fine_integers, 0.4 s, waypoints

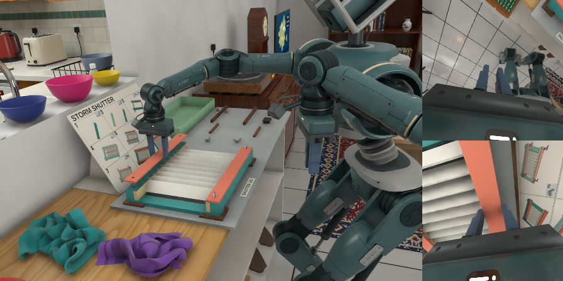R 618 -138 101, 0 0 -100, 91 -42 0, 39. L 255 330 253, 0 0 -100, -8 -100 0, 18. Base. Camera 510 1009 616, -6 -92 -39, -99 9 -5
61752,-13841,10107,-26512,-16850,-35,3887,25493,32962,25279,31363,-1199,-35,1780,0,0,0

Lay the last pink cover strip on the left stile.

61755,-13846,9235,-26591,-16733,-37,2891,25535,32981,25310,31370,-1270,-32,1780,-9,-22,-4
